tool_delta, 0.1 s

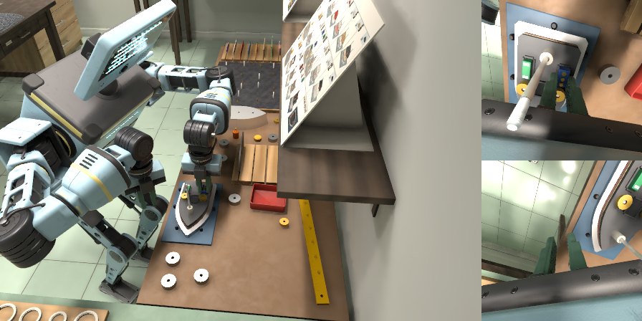R -266 752 710, -1 100 1, 88 0 48, 19. L -120 798 811, -1 100 0, 100 1 -9, 15. Base. Camera 862, -1 65 76, 100 1 0

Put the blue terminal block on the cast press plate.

R500500500 L500500502500500500486 B500500500
